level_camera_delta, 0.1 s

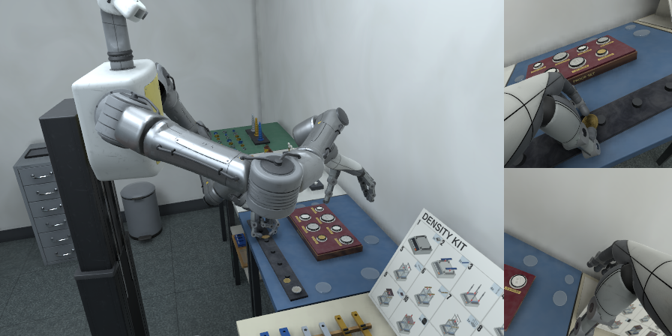R 236 578 1071, 0 100 0, 100 0 7, 104, tips 9 -10 133, 25 112 135, 7 113 135, -11 113 131. L -5 834 1280, 7 94 -33, -98 0 -22, 11, tips 16 -31 122, 18 -70 124, 7 -47 69, -11 -46 62. Base. Camera 851, -3 40 91, 100 6 0

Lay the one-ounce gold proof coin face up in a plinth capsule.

R500500500500500500500 L500497501500500500489t500493498i501508497m500500499r500499499 B500500500
